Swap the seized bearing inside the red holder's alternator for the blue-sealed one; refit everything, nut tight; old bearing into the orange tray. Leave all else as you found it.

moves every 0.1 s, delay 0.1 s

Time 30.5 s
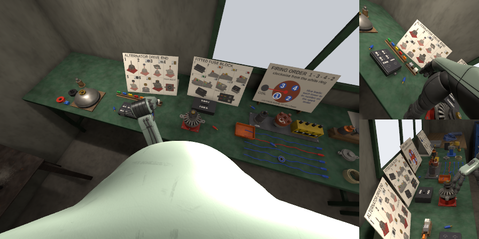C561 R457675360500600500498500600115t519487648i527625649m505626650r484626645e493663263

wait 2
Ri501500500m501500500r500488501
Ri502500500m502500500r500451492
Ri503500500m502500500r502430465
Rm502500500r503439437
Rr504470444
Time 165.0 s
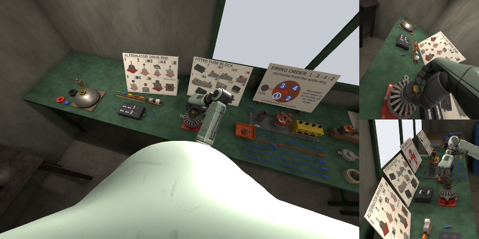C561 R524688371498600502425497566034t519530648i531583650m508583650r487548579e517657280

hold
hold
R499501501500505500500t500501500i500499500m500499500
R499502500500509500500t500504500i500496500m500495500
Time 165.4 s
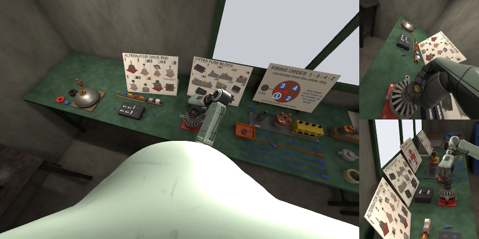C561 R523688371498600502427498568034t519530648i531583650m508582650r487548579e516657279

R499501499500506500500
R500500500t500504500i500496500m500495500
Rt500503500i500496500m500495500
Rt500503500i500496500m500495500
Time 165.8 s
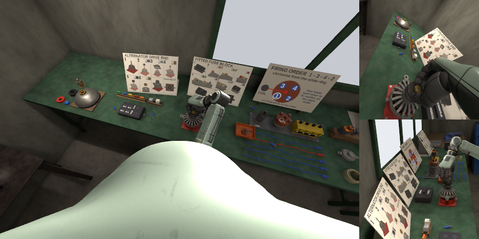C561 R523689371498600502431498572025t519534648i531579650m508577650r487548579e516658277

Rt500503500i500496500m500495500
Rt500504500i500496500m500501500
Ri500496500
Rt500499500i500495500
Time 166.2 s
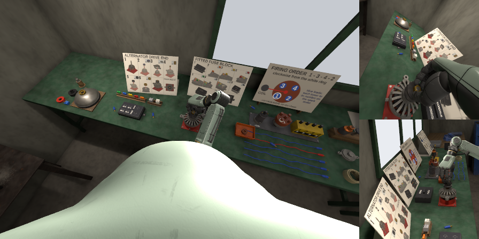C561 R524689371498600502430498572019t519537649i531574650m508575650r487548579e516658277

Rt501500500i499500500m500499500
Rt501511497i499495498m500493498r500500499
Rt502521494i498491497m499489496r500500496
R500500500500501500500t502519494i499492497
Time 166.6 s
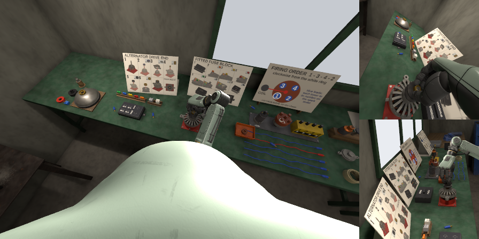C561 R523689371498600502430498572016t520538648i531572650m508575650r487548579e516658277

R500501500500504500500t502521493i498491497m499490495r500500496
R500502501500510500500t503523492i498491497m500488495r500500497
R500502501500522500500t503526490i498489496m500487494r500500497
R499502501500533500500t504528489i498488495m500486494r500500497
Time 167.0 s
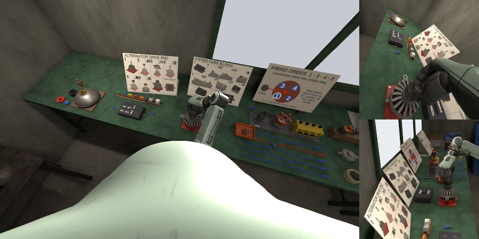C561 R523689371498600501440498580013t519540648i531570649m508574649r487549574e515659276

R500502501500537499500r500501497
R500502501501536499500r500501497
R500501501501534500500t508528489m499485493r500501497
R501501501500532500500
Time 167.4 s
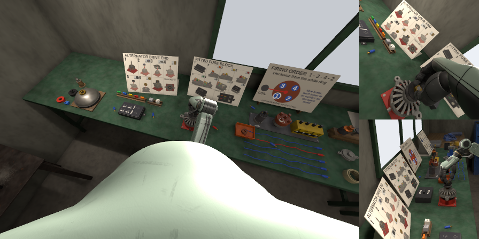C561 R523689371500600502489498599012t514541647i532568648m508575650r487549570e508662265

R501501501500532499500t511527490m499484493r500501498
R502501501500533499500t513527489r500502499
R502501501501528499500t516527490
R500501500501514500500
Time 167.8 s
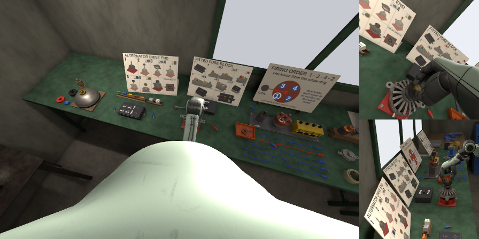C561 R523689371501600502536498593011t511541647i532570649m508573649r487551568e504663261

R500501500500504500500t518528489i496488495r499500499
hold
hold
Rt512517495i498492497m499491496
Rt502503500i500498500m500498500r501500501
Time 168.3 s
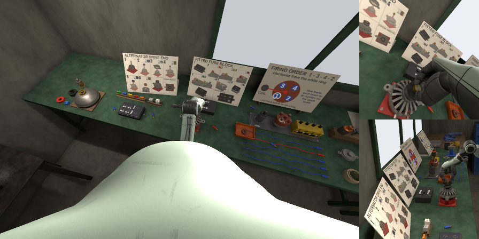C561 R523689371501600503543497590014t510540647i531571649m508574650r486551567e503663261

Rt500499500i501500500m500501500
hold
Rt501500499i500501499m500501499
R500501500t501499500
Rt501496500i500504500m500504500
Rt505490501i500510500m500509500r500498504
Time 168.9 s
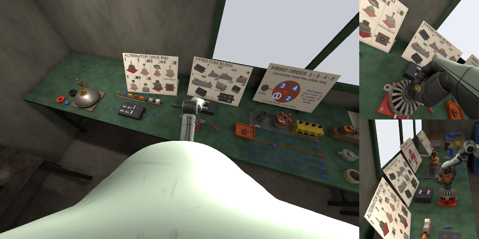C561 R523689371501600502543497590016t510539647i532573649m508576649r487551568e503663261

Rt509488502i499512501m500507501r500497507
Rt511488502i499507501r500497508
Rt510491502r500499507
Rt502500500m500499500r500500505
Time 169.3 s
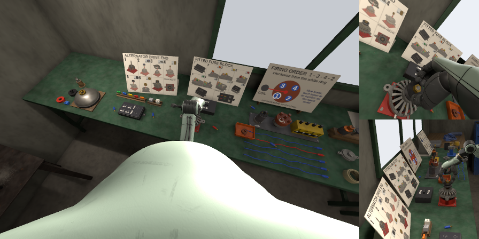C561 R523689371501600502543497590038t520527648i531584650m508583650r487548575e503663261

Rt498503500i500499500
R500499500t497504500
R500498500
hold
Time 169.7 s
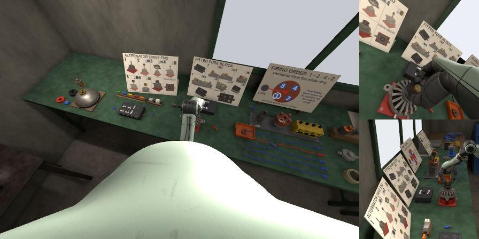C561 R523689371501600502543497590035t520529649i531583650m508582650r487548579e503663261

Rt500501500
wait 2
R500488500t500497500i500503500m500503500
R500474500t500494500i500506500m500507500
R499464500t500491500i500510500m500510500
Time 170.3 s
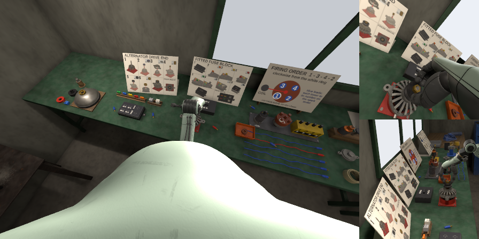C561 R523686371501600503543497590035t520529649i531583650m508583650r487548579e503663262

R499457500t500489500i500511500m500511500
R500453500499500500500t500488500i500511500m500511500
R500455500t500491500i500508500m500509500
R500464501i500505500
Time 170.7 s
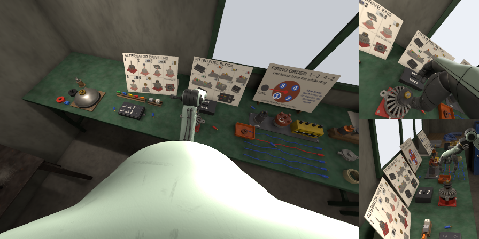C561 R523668371501600503543497590059t519517649i531596650m508596650r487548579e504661271

R500474500
R501486500t500499500
hold
R500500500
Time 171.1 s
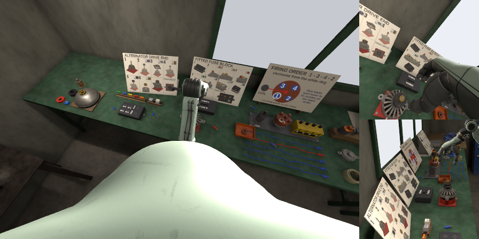C561 R523656371501600502543497590070t519512649i531600650m509601650r487548579e505659279

hold
hold
hold
hold
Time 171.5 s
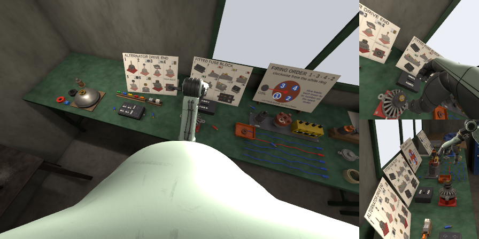C561 R523656371501600502543498590070t519512649i531600650m509601650r487548579e505659279

hold
hold
hold
hold
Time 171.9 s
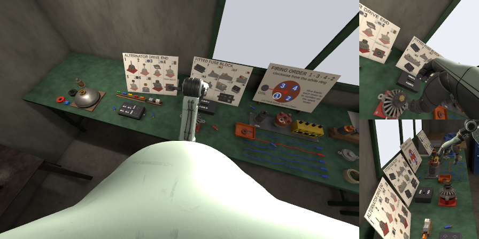C561 R523656371501600502543498590070t519512649i531600650m509601650r487548579e505659279

done
